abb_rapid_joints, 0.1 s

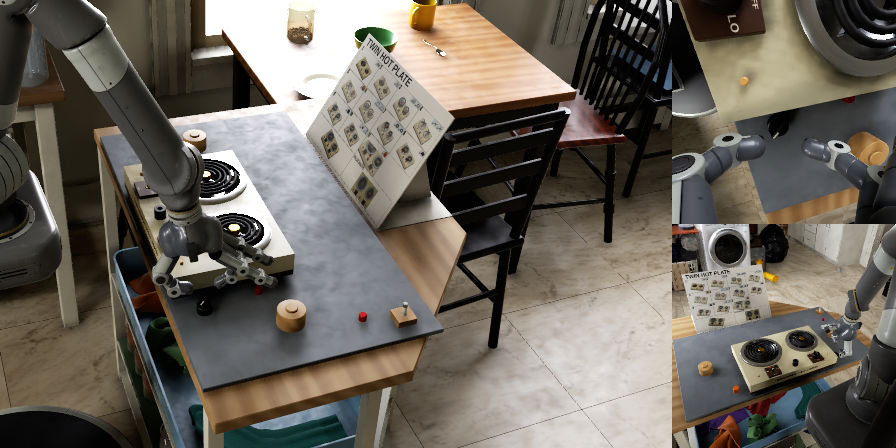R joints 44 10 14 141 -3 22 -23, 394 -184 927, 18 -4 -98, 95 -26 18, 38, tips 0 -32 158, 30 125 157, 0 29 160, -30 123 158. Torso joints 763. Base. Camera -41 -1405 2050, 40 70 -59, 89 -45 8
MoveAbsJ [44.5,10.3,13.8,140.7,-3.3,22.4,-23.4], vmax, fine, tool0;
g_MoveTo 37.9;
Set_thumb [0.0,-31.9,157.8];
Set_index [30.3,124.8,156.9];
Set_middle [0.0,29.3,160.2];
Set_ring [-30.3,123.4,158.2];
Set_torso [763.4];
Set_base [0.0,0.0,0.0];

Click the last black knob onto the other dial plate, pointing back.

MoveAbsJ [44.0,12.2,13.3,141.1,-3.5,19.4,-22.9], vmax, fine, tool0;
g_MoveTo 37.8;
Set_thumb [0.0,-31.5,157.9];
Set_index [30.3,125.1,157.0];
Set_middle [0.0,29.4,160.1];
Set_ring [-30.3,125.4,156.3];
